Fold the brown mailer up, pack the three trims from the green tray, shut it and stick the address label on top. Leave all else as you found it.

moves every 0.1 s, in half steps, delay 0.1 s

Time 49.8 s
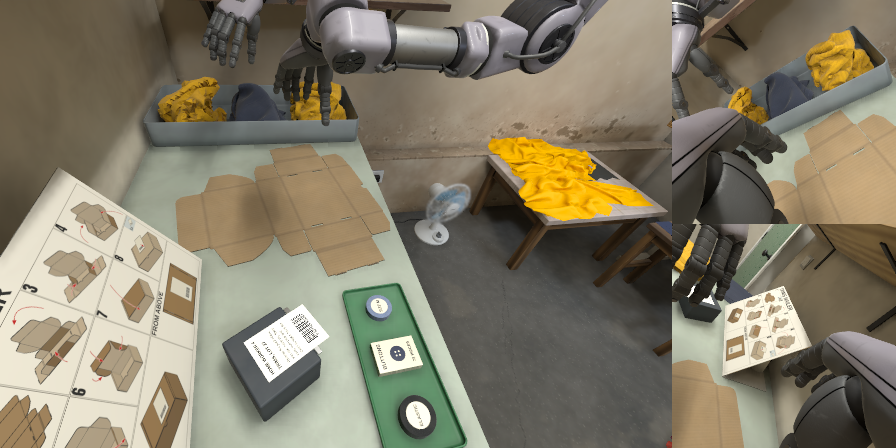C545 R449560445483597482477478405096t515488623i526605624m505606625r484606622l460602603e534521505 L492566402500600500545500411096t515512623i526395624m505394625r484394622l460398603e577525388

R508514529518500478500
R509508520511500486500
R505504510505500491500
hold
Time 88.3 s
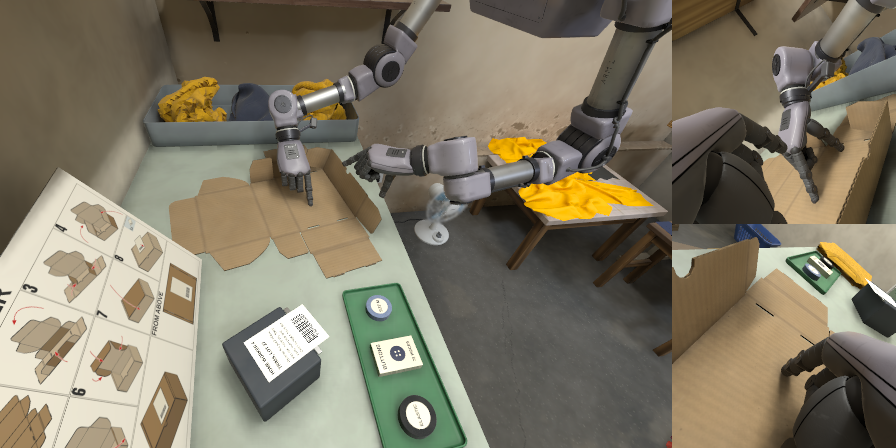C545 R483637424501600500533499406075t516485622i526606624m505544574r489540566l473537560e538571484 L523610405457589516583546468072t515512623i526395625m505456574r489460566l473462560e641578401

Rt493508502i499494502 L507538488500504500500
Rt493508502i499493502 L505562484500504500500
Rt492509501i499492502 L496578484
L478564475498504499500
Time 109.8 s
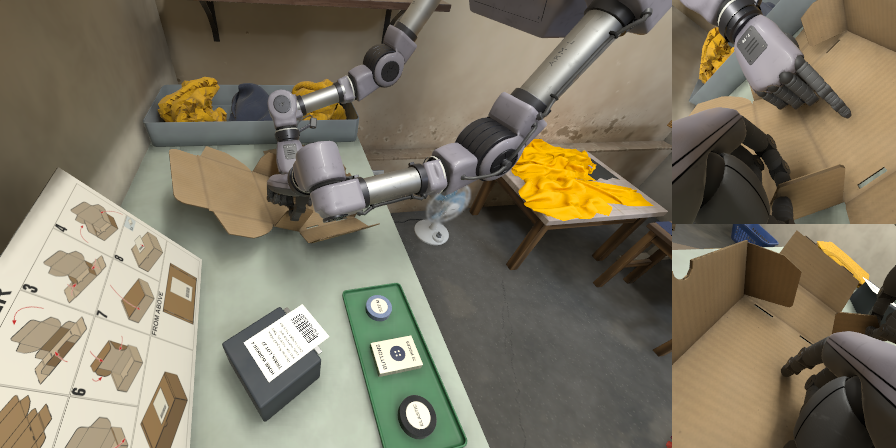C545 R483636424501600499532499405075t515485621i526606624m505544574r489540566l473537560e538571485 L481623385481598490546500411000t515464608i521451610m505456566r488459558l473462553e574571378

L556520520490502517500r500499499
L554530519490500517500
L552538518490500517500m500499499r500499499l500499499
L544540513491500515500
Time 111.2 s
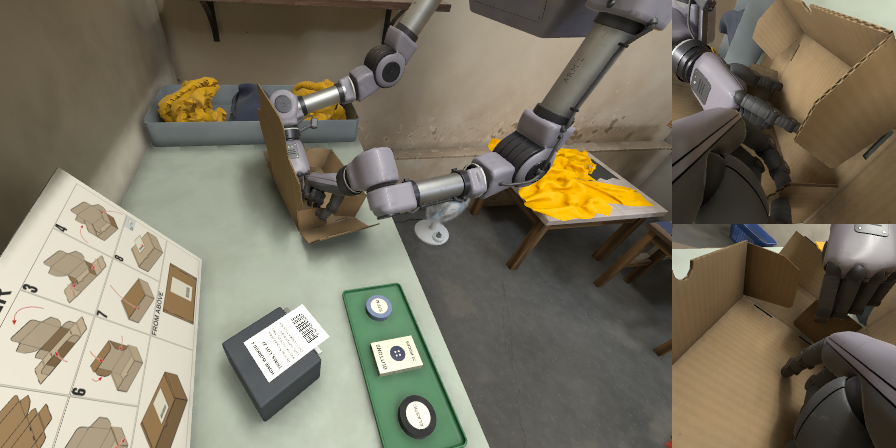C545 R483636424500600499531499405075t514485621i526605624m505544574r489540566l473537560e539571485 L495628391459589480546501411000t513464607i521451609m505455563r488458556l472460551e601581389

Rt496508502
hold
Rt496508502
Rt496509502 Lt506488495r500499500l500499500
hold
hold
Rt497508501l500500501
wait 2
Rt497508502
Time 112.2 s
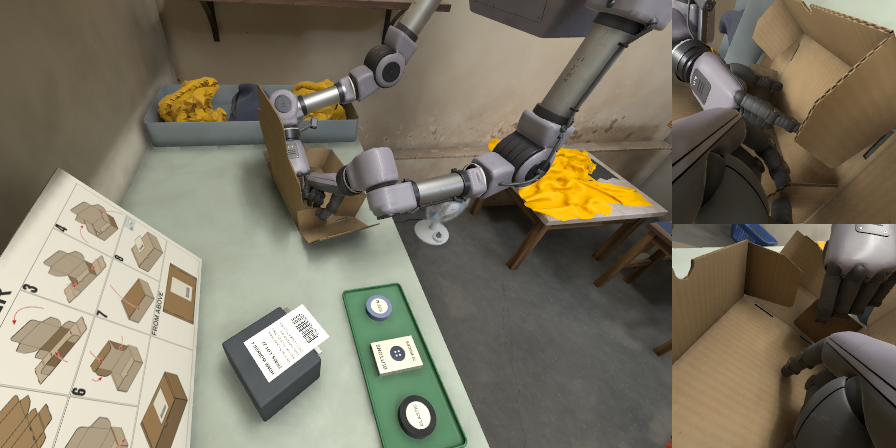C545 R483636424500600499532499405075t514485621i526606624m505544574r489540566l473538560e539571485 L494628391459589480546501411000t514464607i521451609m505455563r488457556l472459551e601581389

hold
Rt497509502
Rt497509502
Rt497508502
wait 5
Rt498508502
hold
hold
hold
Rt498507501
Lt507487495
Rl500499500
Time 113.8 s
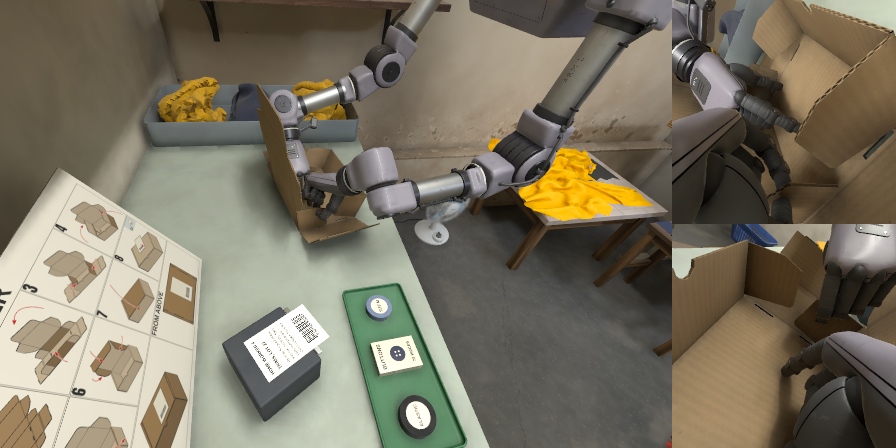C545 R483636424500600499532499405074t514485622i526606624m505544574r489540566l473538560e539571485 L494628391459589480546501411000t514464607i521451609m505455563r488457556l472459551e601581389

hold
hold
hold
Rl500501500
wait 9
Rt498508502
hold
hold
Rt498508502
hold
Rl500501501
hold
hold
hold
hold
hold
hold
Rl500500501
hold
R508534507
R508520507
R509498508
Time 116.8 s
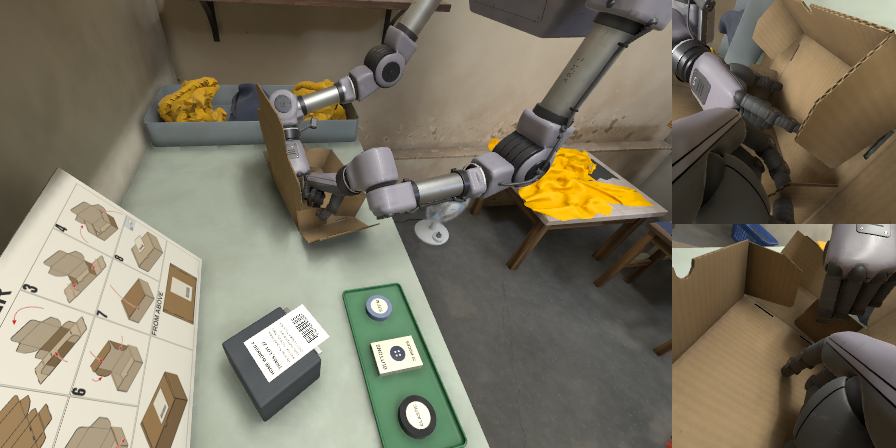C545 R483636424500600499532499405074t515485622i526606624m505544574r489540566l473537560e539571485 L494628391460589480546501411000t515464608i521451608m505455563r488457556l472459551e601581389

R508466507t500506501 L510518499498500499500
R504434505
R503418502t502497500i501506499l500500499
R507420504i501512498 L503512499
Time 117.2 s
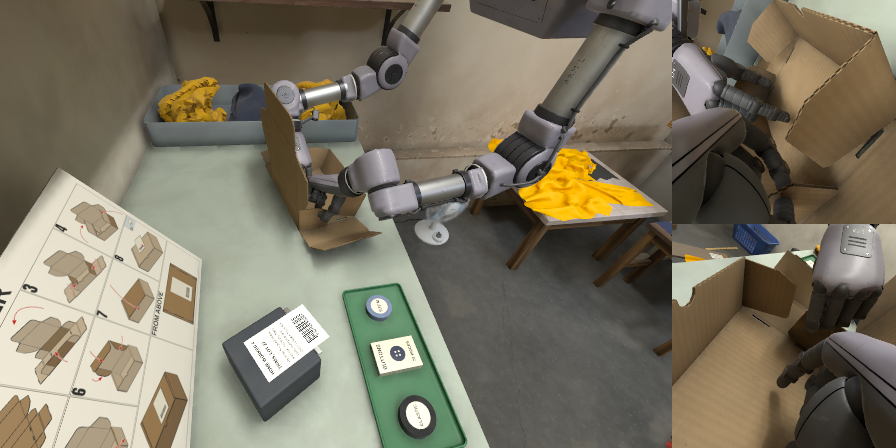C545 R484629425500600500532500405060t513492623i525591627m505544574r489540566l473538560e541573486 L496629391460589480546500411000t515464608i521451609m505455563r488457556l472459551e601582389

R507430523504498500500t501497500i501511498
R507448546509498501500i501506498
R508470568512498503500
R507486577514496504500
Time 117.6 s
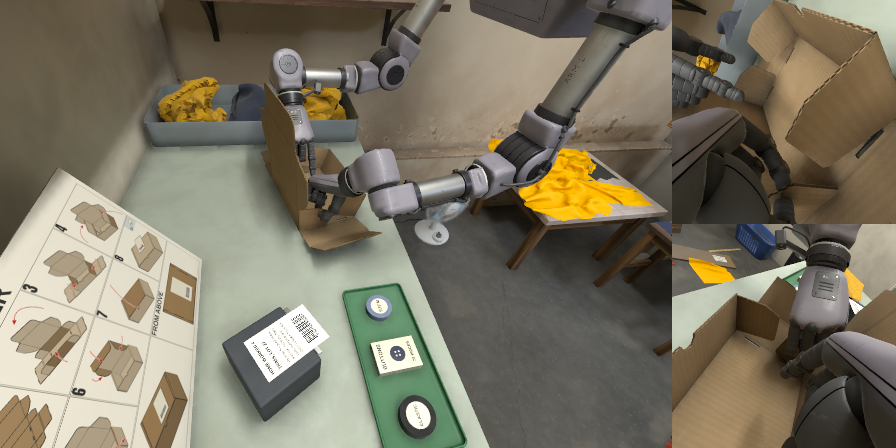C545 R485614430498600503533504406070t515488623i526603625m505544574r489540566l473538560e542574489 L496629391460589479546500411000t515464608i521451609m505455563r488457556l472459551e601582389

R507492581516496505500
R508494580516496505500
R509494578514496504500
R508494575514498504500
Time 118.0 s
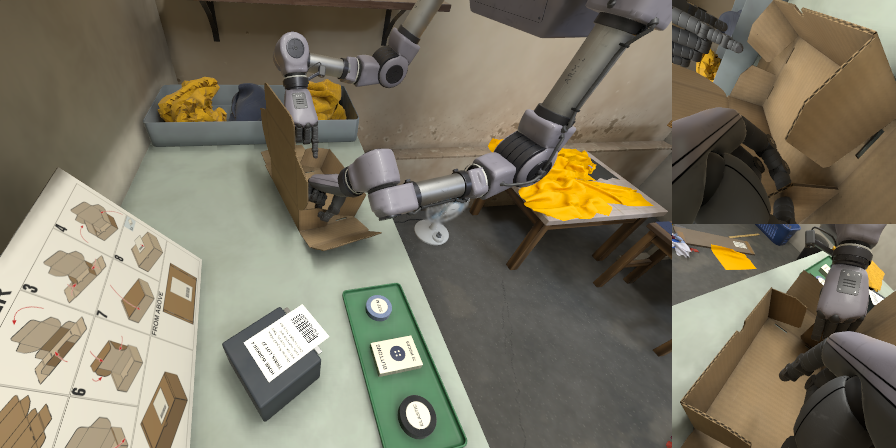C545 R486611448494599514535515408069t515488623i525601626m505544574r489540566l473538560e544575499 L496629391460589480546500411000t515464608i521451609m505455563r488457556l472459551e601582389

R506496562512498503500
R505498543509498501500
R503500523
hold
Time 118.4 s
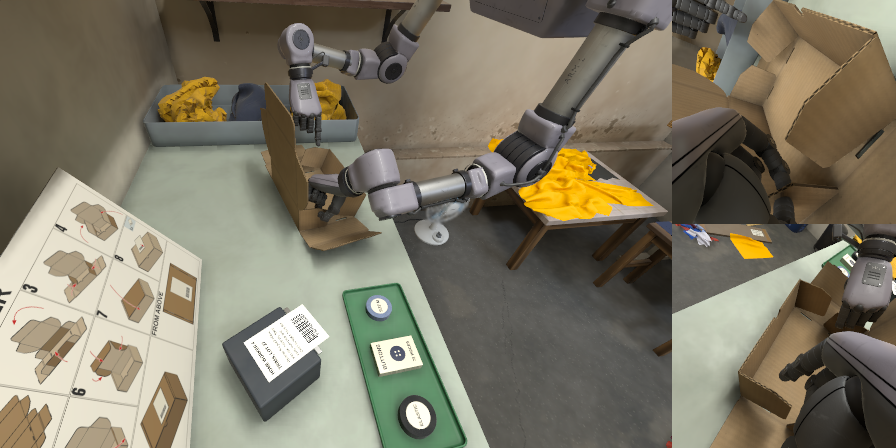C545 R487609461491597522536523410069t515488623i525600626m505544574r489540566l473538560e545575509 L496629391460589480546500411000t516464608i521451609m505455563r488457556l472459551e601582389

R500502500502500501500
hold
hold
hold
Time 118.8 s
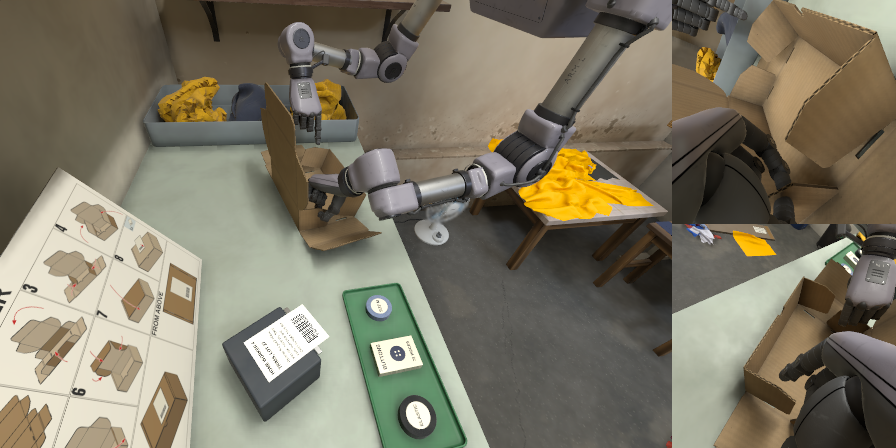C545 R487609462491597523536525410069t515488623i525600626m505544574r489540566l473538560e545575509 L496629391460589479546500411000t516464608i521451609m505455563r488457556l472459551e601582389

hold
R500500500
R497500498
R497500498
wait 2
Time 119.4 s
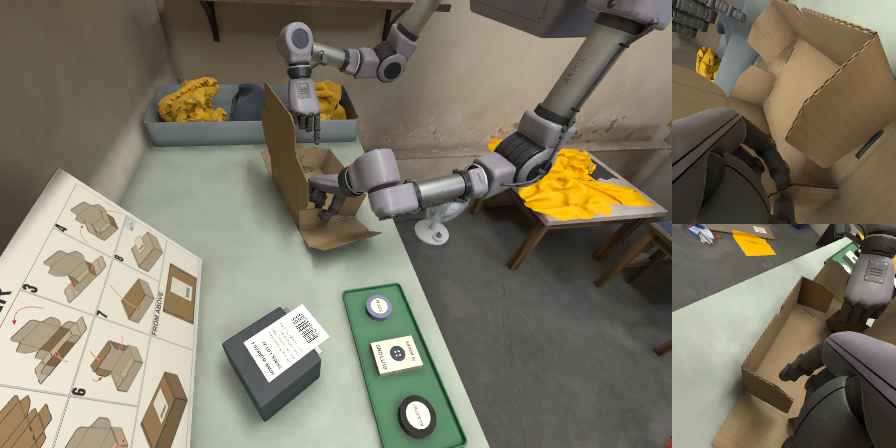C545 R486609462491597523536525410069t515488623i525600626m505544574r489540566l473538560e545575509 L496629391460589479546500411000t516464608i521451609m505455563r488457556l472459551e601582389

hold
Rt502500500i501505498
Rt522512502i501511496m500500510r500500502
Rt551543495i503527487m500517538r500502522l500499509
Rt557572476i504534479m500565549r498535551l498512534
Rt530588458i503527479m500599522r493587540l490553542
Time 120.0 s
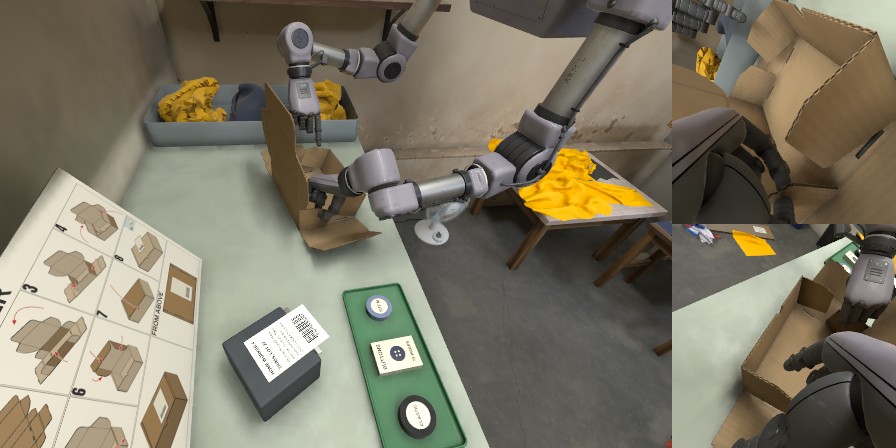C545 R486609462491597523536525410057t554513623i527619618m505550602r489539581l473537566e545575509 L496629391460589479546500411000t516464608i521451609m505455563r488457556l472459551e601582389

Rt492575457i502514487m500589487r492596508l484579518
Rt479544474i501505495l486565494
Rt485516491i500504496m500511491r498523485
Rt493505498i499491505m500494505r499508493l498510491
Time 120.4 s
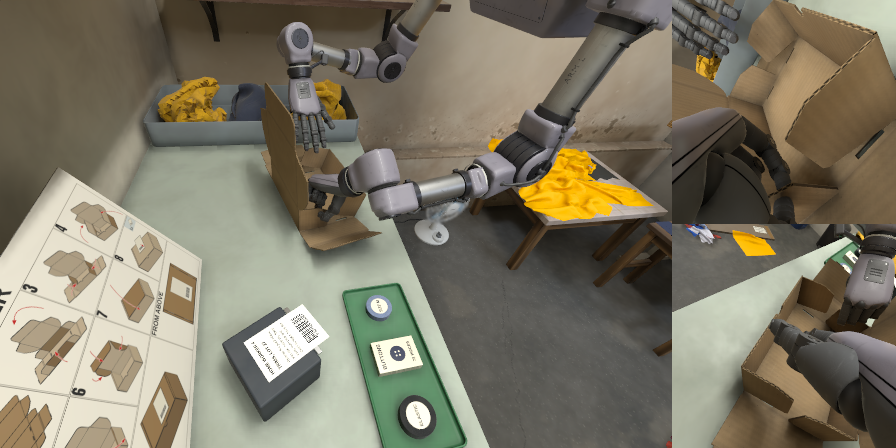C545 R486609462491597523536525410031t563600576i530640601m505650605r481638604l458614593e545575509 L496629391460589479546500411000t516464608i521451609m505455563r488457556l472459551e601582389

Rt500500501i497468513m500472515r501491506l500499500
Rt503496503i495450507m500451511r504464513l504481509
Ri496457499m500449500r505447507l508461508
Rt502496503i498474492m500464491r504454496l508461499
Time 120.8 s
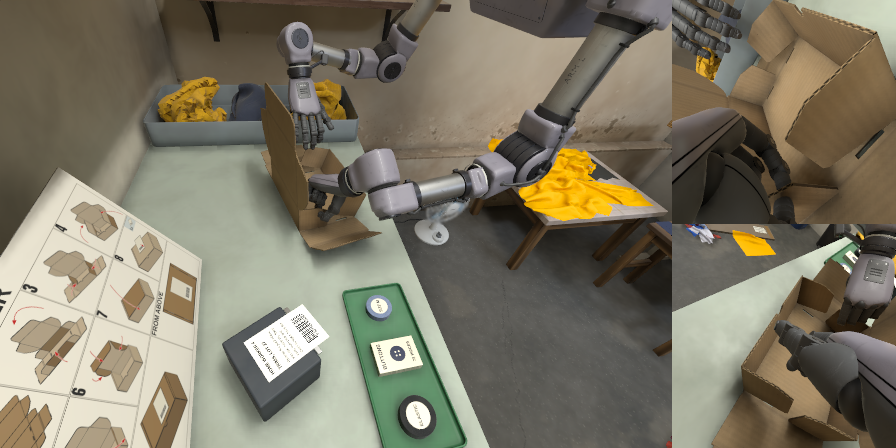C545 R486609462491597523536525410000t562599578i526597612m505609620r483615614l460605597e545575509 L496629391460589479546500411000t516464608i521451609m505455563r488457556l472459551e601582389

Rt502497502m500484493r502476493l505474494
hold
Rr500496498l501495497
R500508500i500499500
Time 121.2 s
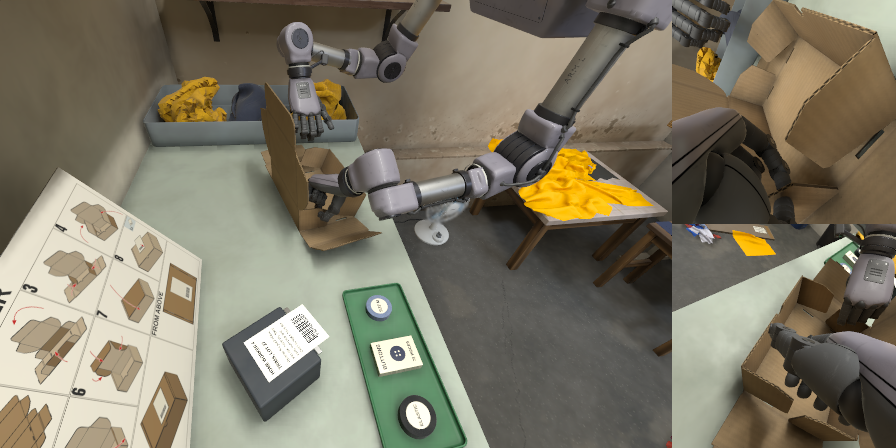C545 R486609462491597523536525410000t564596580i524581605m505584611r486580607l467571593e545575509 L496629391460589479546500411000t516464608i521451609m505455563r488457556l472459551e601582389

R500526500
R498544499
R493546496
R484538492
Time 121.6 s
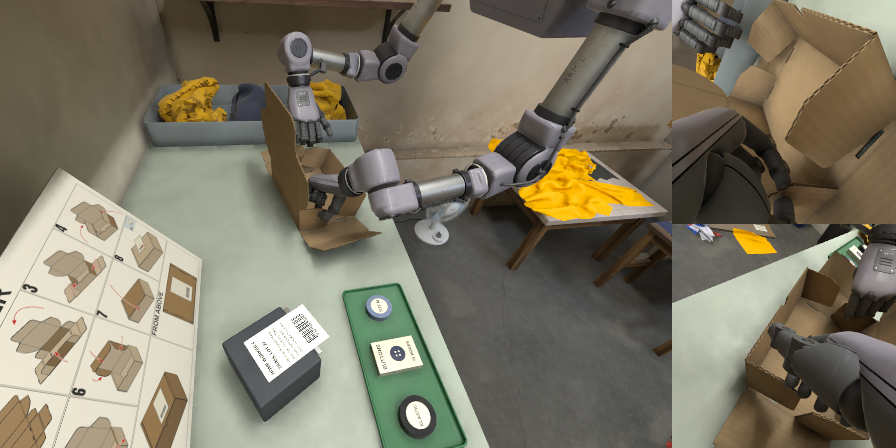C545 R486616462491597523536525410000t564595580i524580605m505584611r486578606l467569591e546576508 L496629391460589479546500411000t516464608i521451609m505455563r488457556l472459551e601582389

R477530491 Lt506487494i499512493
R477526491
R481526493
R483524494m500502501
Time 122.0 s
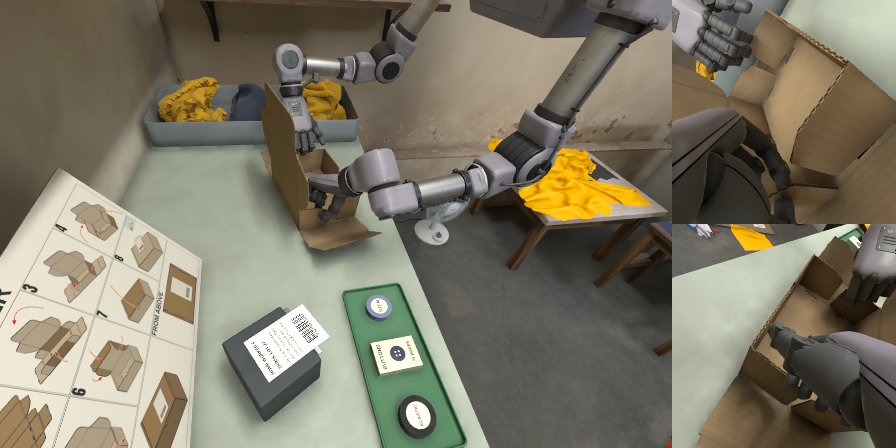C545 R480621459491597522536524410000t564595580i524580605m505583610r486578606l467569591e543574505 L496629391460589479546500411000t516464608i521451609m505455563r488457556l472459551e602582389

R490524497m500502501
R497524498i500502501m500501500
hold
Ri500504502r500502501
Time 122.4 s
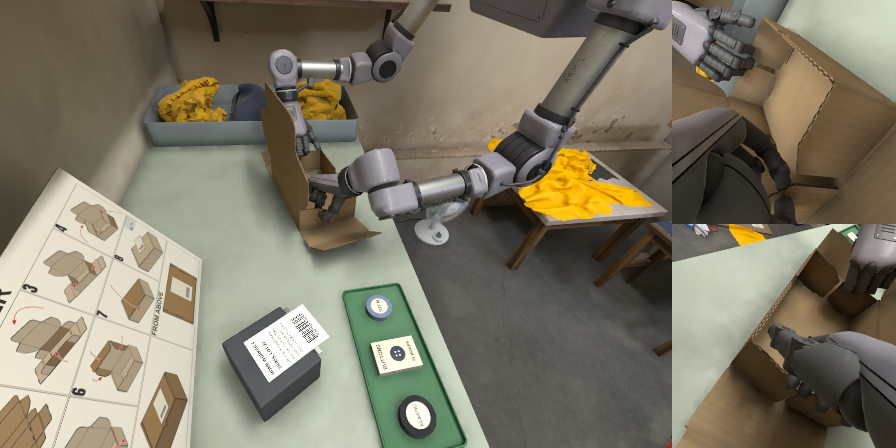C545 R477624458491597521536523410000t564595580i524578603m505584611r486576605l467569591e540573503 L495629391460589479546500411000t516464608i521451609m505455563r488457556l472459551e602581389

R504516505i500504503
Ri500505503
Rm500499500r500503502 Lt503491496i499508495
Ri500505504 Lt501498499i500502499
Ri500505504r500504502 Lt500501500i500499500
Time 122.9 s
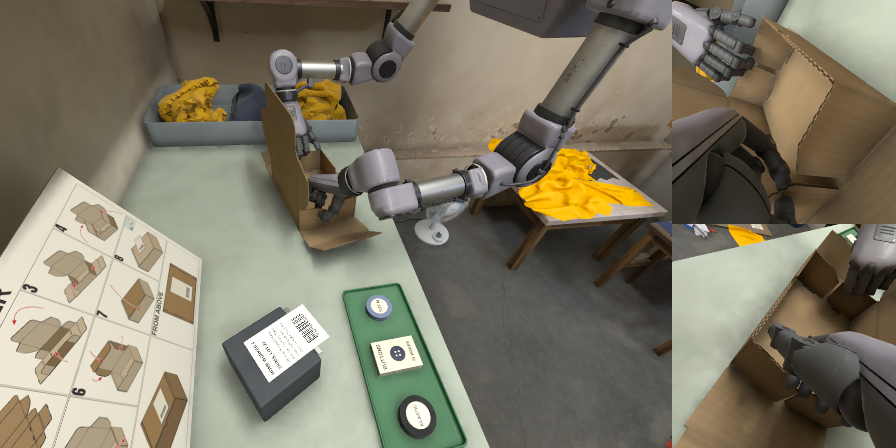C545 R477624458491598520537522410000t564595580i524578603m505585611r486577605l467569591e540573503 L495629391460589480546500411000t516464608i521451609m505455563r488457556l472459551e602582389

Ri500506504
Lt500501500
Li500499500
Rr500503501 Lt500504500i500496500
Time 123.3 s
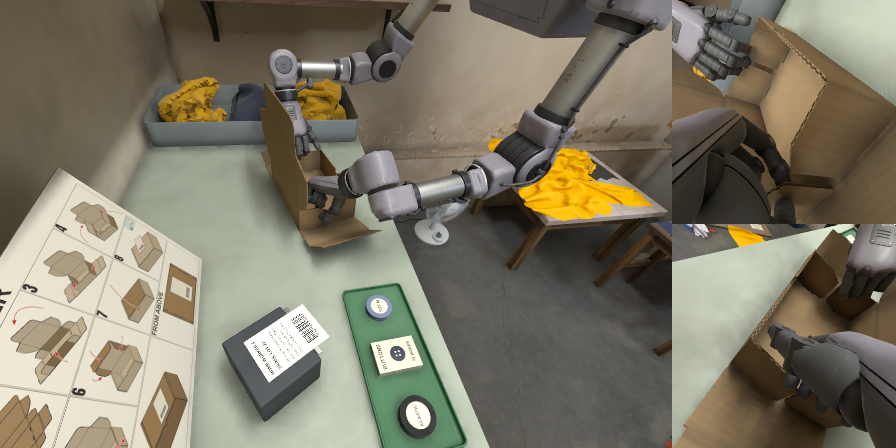C545 R477624458491598520537522410000t564595580i524580604m505584611r486578606l467569591e540573503 L496630391460589479546500411000t515466608i521450609m505455563r488457556l472459551e601582389

Lt500508501i501489501m500501504r500502504l500501503
Lt500510501i501486501m500501506r500501505l501502505
Ri500505504 Lt500510501i501486500m500500506r500501505l501502506
Ri500506504 Lt500507500i501491500m500500505r500501505l500502505
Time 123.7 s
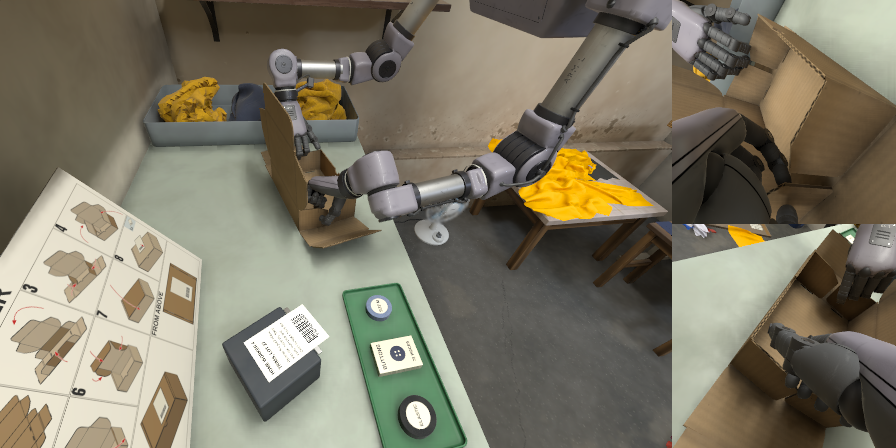C545 R477624458491598520536522409000t564595580i524580605m505584611r486579606l467569591e540573503 L496630391460589479546500411010t515473609i522440610m505456565r488458559l472461554e601582389

Lt500503500m500500505r500501504
Rr500501501 Lt500500499m500500505r500501504l500500502
Lt500498500m500500506l500500501
L503502499t500497500m500500507
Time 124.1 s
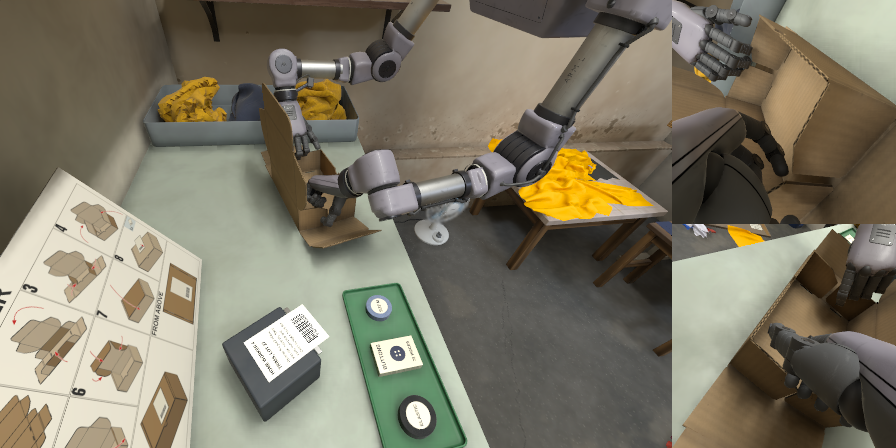C545 R477623458491598520536522409000t564595580i524580605m505584611r486579606l467569591e540573503 L496629391460589479546500411020t515479609i523431610m505457568r489459565l473462559e602582389

Ri500505502 L504488500502500497500m500499508
L507472500m500499509
L509458501503500495500m500499507
Rr500501502 L513454501505502491500m500500499
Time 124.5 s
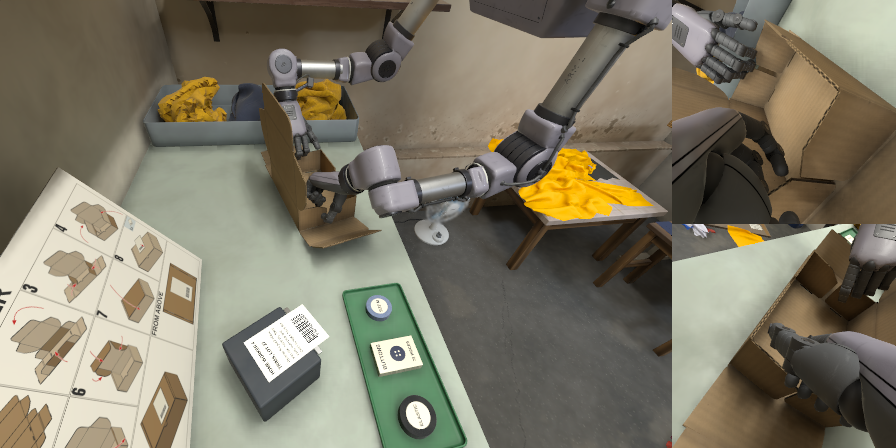C545 R477623458491598520536522409000t564595580i524581605m505584611r486579606l467569591e540573503 L496626391460590480546500411018t515477609i523431610m505456576r489460566l473462559e602582389

L512454496510504483500m500500496
L512458491515504476500
Ri500503502 L512460488518504474500
Rr500502501 L513464489519504472500
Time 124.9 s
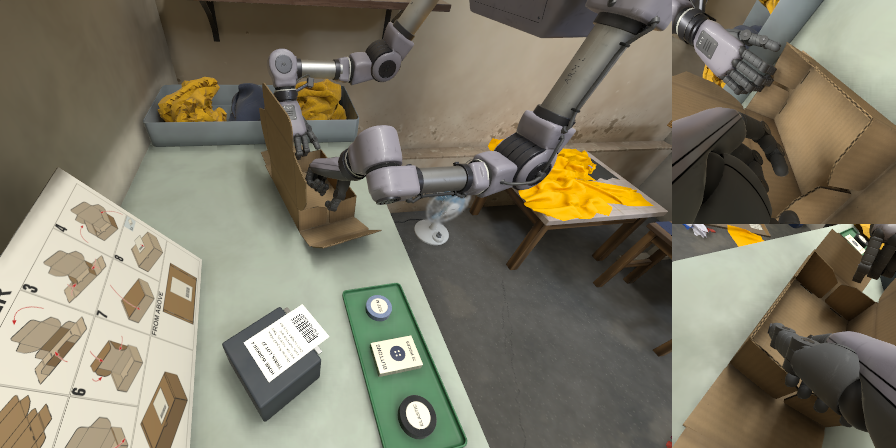C545 R477623458491598520536522409000t564595580i524581605m505584611r486577606l467569591e540573503 L499616391470595487544501410018t515476609i523431610m505456575r489460566l473462559e598581385

L513464487519506472500
L512466488518506474500
Ri500502502r500503501 L511472490514504478500
L509480494510502483500
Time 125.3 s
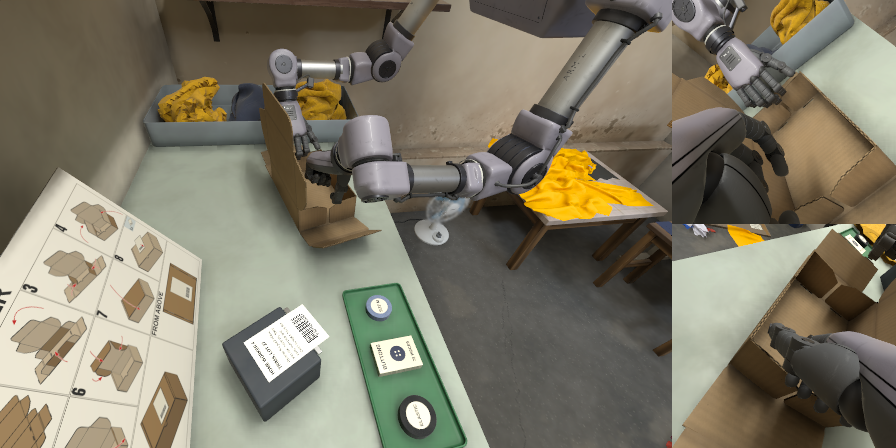C545 R477623458491598520536522409000t564595580i524581605m505584611r486577606l467569591e540573503 L502609389489599501541506409018t515476608i523431610m505456575r489460566l473462559e590577377

L507490497506502490500
hold
hold
hold
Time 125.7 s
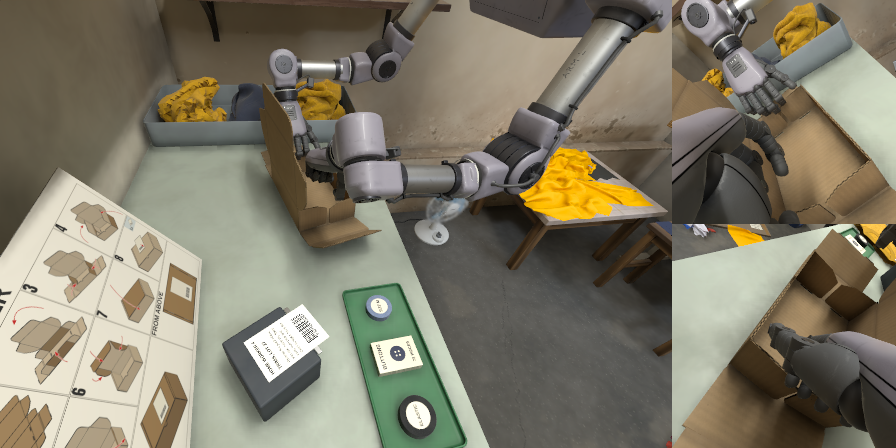C545 R477624458491598520536522409000t564595580i524581605m505584611r486578606l467569591e540573503 L503606388497600506540507409018t515476608i523431610m505456575r489460566l473462559e587576375

hold
hold
Rr500503502 L502500501
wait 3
Lt500501502i500498503m500500501
Lt500508509i501489511m500498515
Ri500502503 L504502500t499521515i502475515m500481538
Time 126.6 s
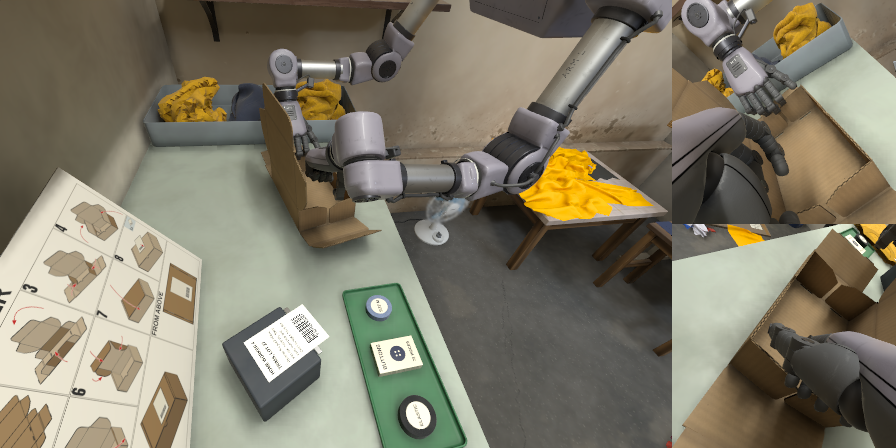C545 R477624458491598520536522409000t564595580i524580605m505584611r486578606l467569591e540573503 L503606388497600506540507409019t515477610i523429612m505456576r489460566l473462559e587576375

Lt500529512i502473511m500457546
Lt500526505i502479503m500448532
Lm500460513
Ri500504502 Lt500507499i501495499m500476501
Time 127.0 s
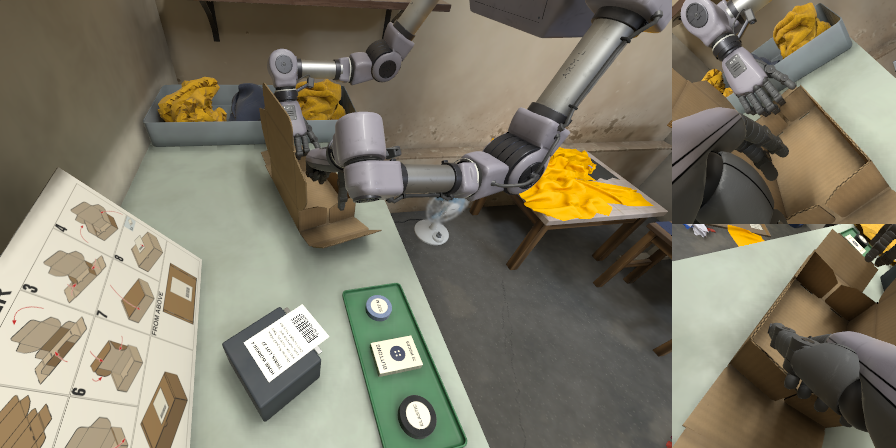C545 R477623458491598520536522409000t564595580i524579605m505584611r486578606l467569591e540573503 L503606389497600506540507409090t515508624i526398625m505410626r489460566l473462559e587576375

hold
Lt500499500i500502501m500498499
L509504485502498501500t500496501i499507501m500505500
Ri500504502 L519508465505498503500t500493501i499510501m500509500
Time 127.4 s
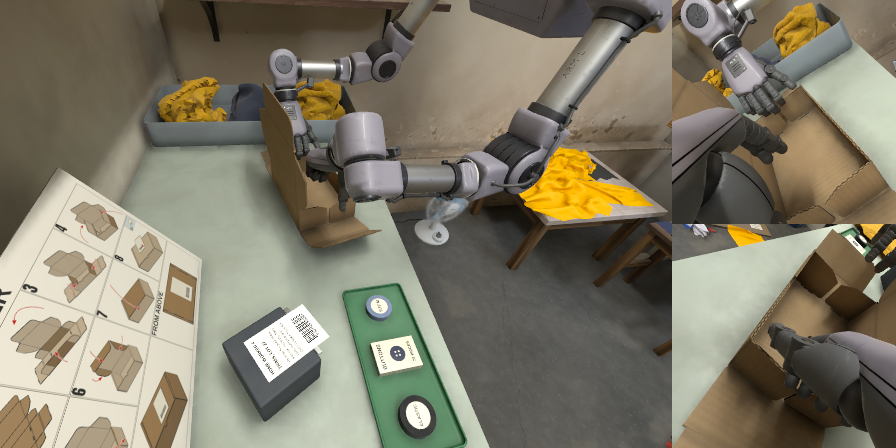C545 R477623458491598520536522409000t564595580i524580605m505584611r486578606l467569591e540573503 L503606388497600506541507409096t515511623i526397625m505395625r489460566l473462559e587576375

L531514446508498502500t500491501i499510500m500511500
L537518431510496503500t500489501i499509500m500511500
Rr500502501 L539520428510494503500t500489500i499510500m500511500
Ri500504502 L541520429509496505500t500489500i499508500m500506500
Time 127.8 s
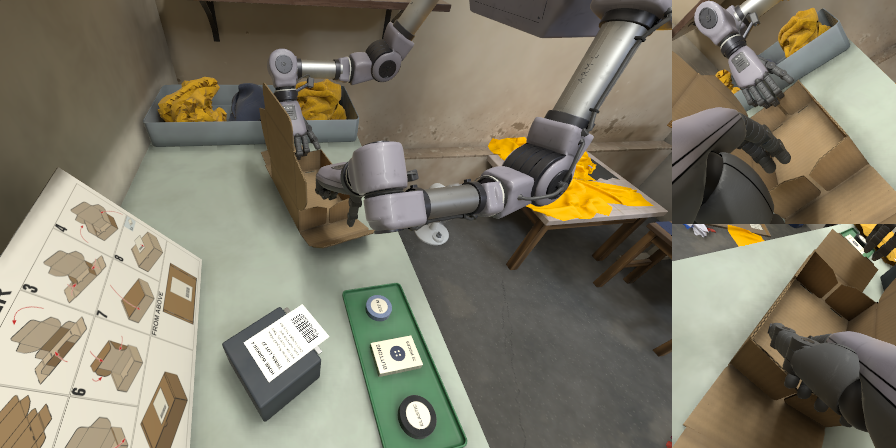C545 R477623458491598520536522409000t564595580i524580605m505584611r486578606l467569591e540573503 L509609376494599512543514411075t515499625i524410626m505409625r489460566l473462559e594575366

L541520429509496505500t500492500i500503500m500505500
L540520426510496503500t500497500i500502500m500504500
L540520426511496505500m500501500
L539522428510496506500t500493499i500504499m500503499r500500499l500500499
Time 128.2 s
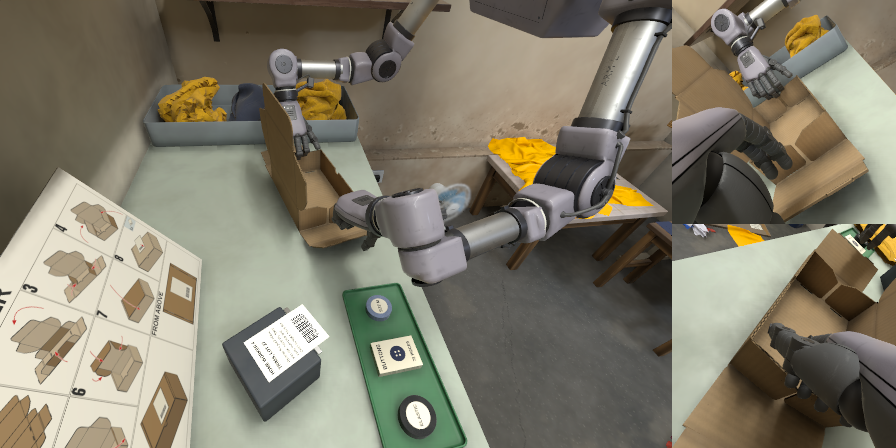C545 R477624458491598520536522409000t564595580i524580605m505584611r486578606l467569591e540573503 L518613361490598520545522413060t515491625i524416626m505416625r489460566l473462559e603572355

L532536444510496506500t500499500i500501500m500501500r500501500l500500501
Ri500504502 L519554469510498506500
L505562496511500505500t500502500r500500501l500500501
L497560512513500506500
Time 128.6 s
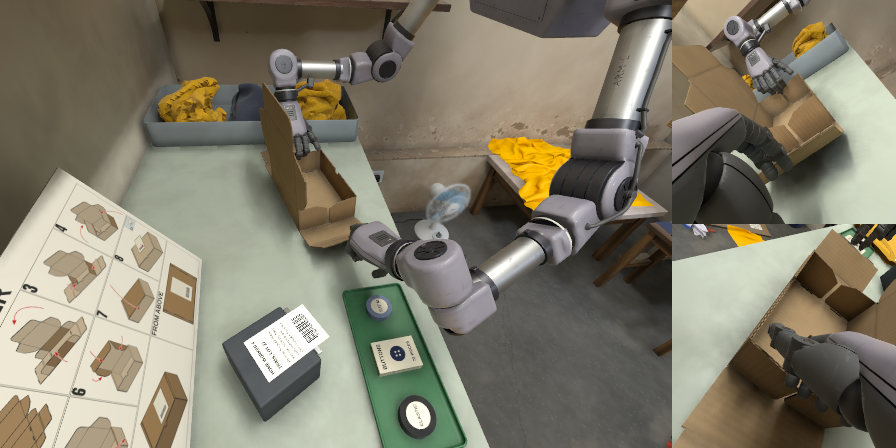C545 R477624458491598520536522409000t564595580i524581605m505584611r486578606l467569591e540573503 L523622351485595528545532417057t515489625i524417626m505417625r489461566l473462560e607570350

L491542527512500507500
L485522540510500506500
L481492547510500506500
Ri500503502 L480464551510500506500
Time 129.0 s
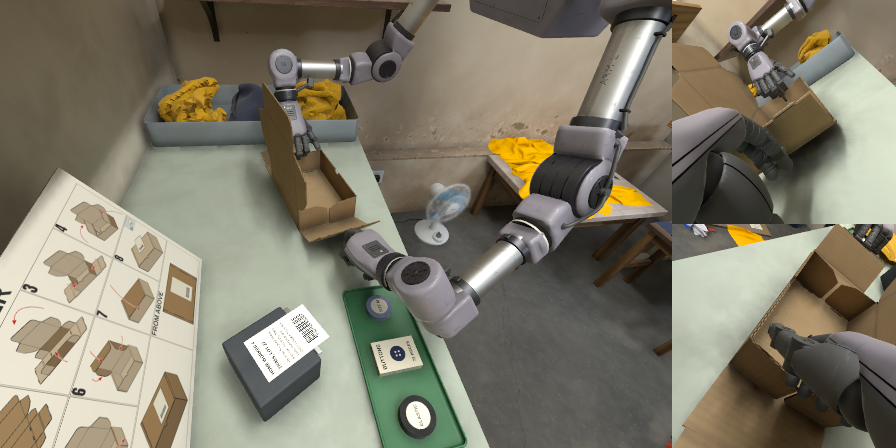C545 R477624458491598520536522409000t564595580i524581605m505584611r486578606l467569591e540573503 L519629358480591537543542420057t515489624i524417626m505417625r489460567l473462560e602572354

L481448550510500506500
Rr500503502 L479442550511500505500
Ri500503502 L477452554508500502500
L472462565
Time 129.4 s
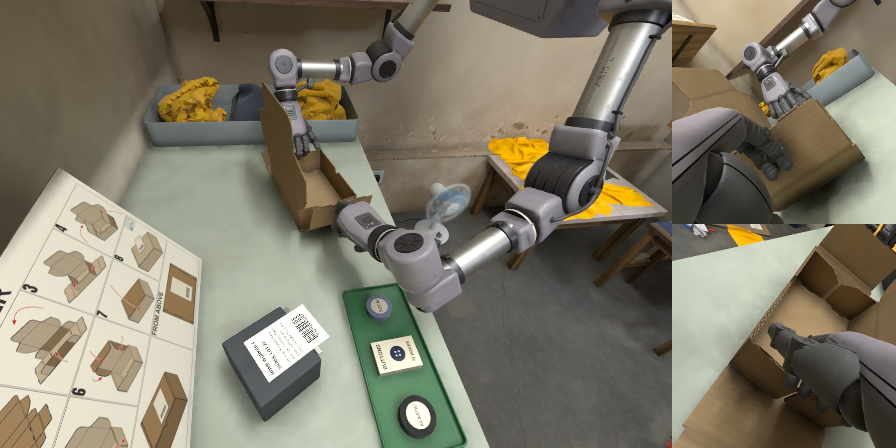C545 R477624458491598520536522409000t564595580i524581605m505584611r486578606l467569591e540573503 L514617369477587543542549423057t515489624i524417626m505418625r489460567l473462560e603574359

Ri500503502 L471476571
L470488573
L471502571
L470512573
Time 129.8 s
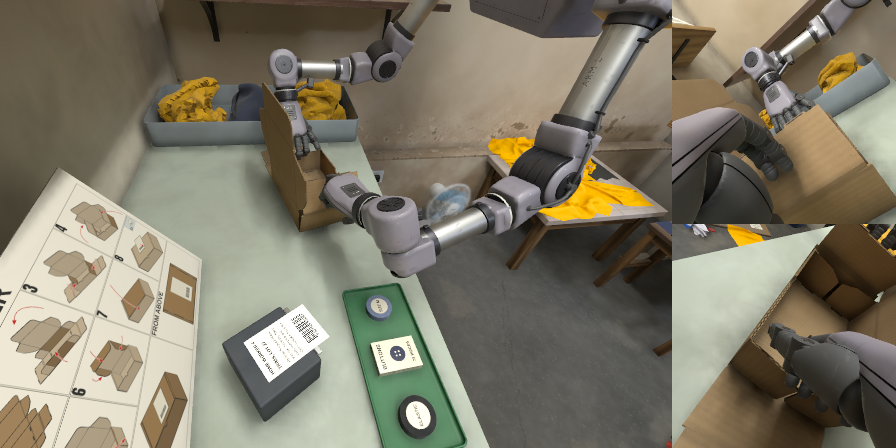C545 R477624458490598520536522409000t564595580i524580605m505584611r486578606l467569591e540573503 L507613385477587544541550424056t515489624i524419626m505417625r489460567l473462560e600577367

L475526560498498499500i500498499
L482540545495494497500i500497499
L493538519490488494500
L501524498481480489500i500499500
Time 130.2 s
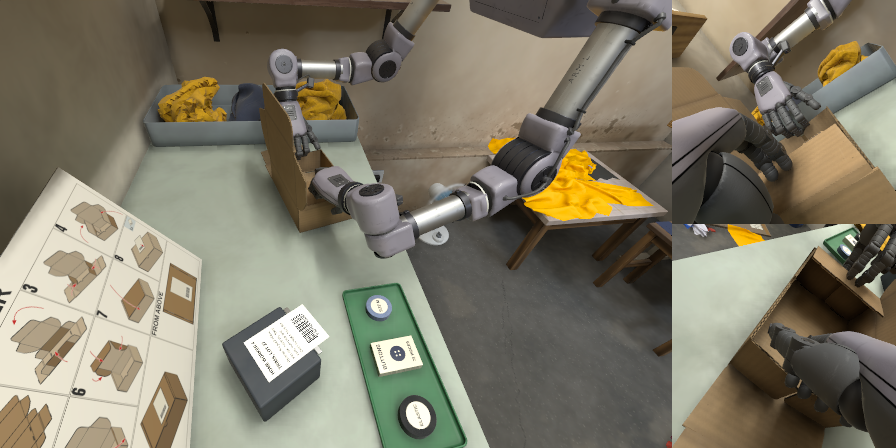C545 R477624458490598520536522409000t564595580i524581605m505584611r486578606l467569591e540573503 L502619396477588541544547424057t515489624i524417625m505418625r489460567l473462560e595579377

L506516490478474486500
L504518493479470485500i500501501
L503522499483472485500m500502500
L502520501486476489500i500501500
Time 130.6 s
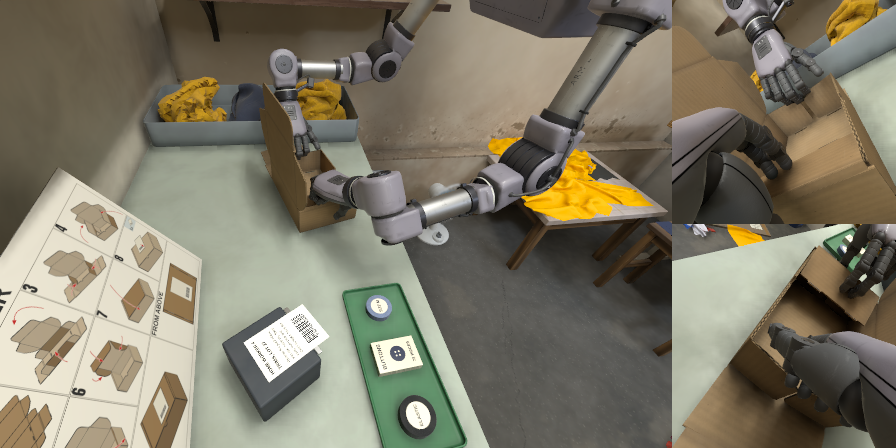C545 R477624458491598520536522409000t564595580i524580605m505584611r486578606l467569591e540573503 L502623395480595523563531429058t515489624i524416625m505415625r489460567l473462560e601580380

L503514499492484493500m500503500
Ri500503502
L504502498498500499500m500503500
Lm500504500
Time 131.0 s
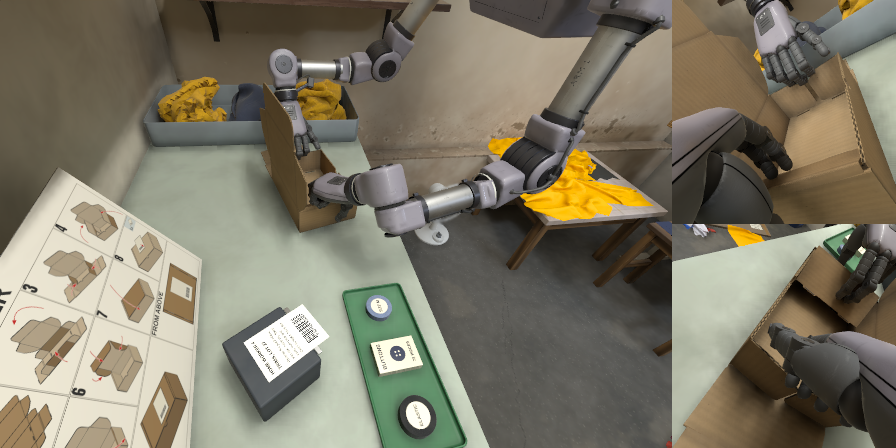C545 R477624458491598520536522409000t564595580i524580605m505584611r486578606l467569591e540573503 L502625395482597517571525434058t515489624i524417625m505415625r489460567l473462560e603581383

hold
L503502499t500499500i500501500m500502499
R505514503r500502501 L502504501496494495500t500495500i500505500m500500499
R505510503 L502506501494490491500
R505504503 L501508503490492489500t500495500i500505500
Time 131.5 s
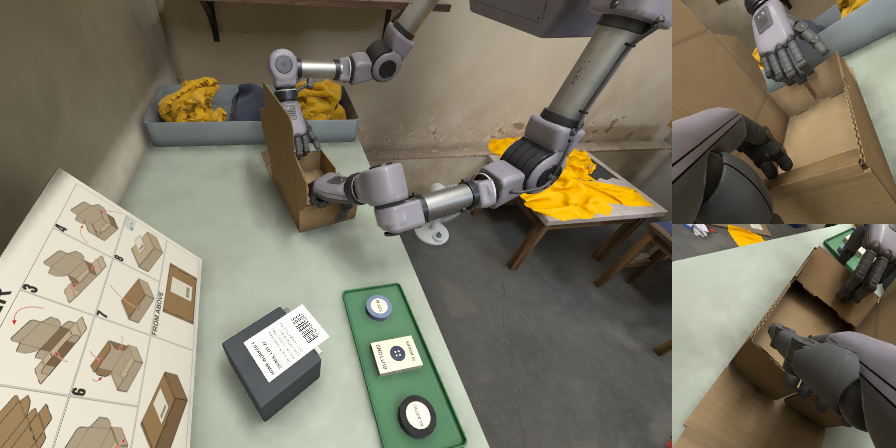C545 R477623458491598520536522409000t564595580i524580605m505584611r486579606l467569591e540573503 L502626395483597515572523434056t515488624i524419625m505415625r489460567l473462560e603581384

R505500503 L499508502488496486500t500496500i500505500m500500501
R505500503 L498506503488498486500t500496500i500499500
Ri500501501 L498506503488500486500t500497500
Rr500499500 L501508503487500483500t500497500i500498500r500500501
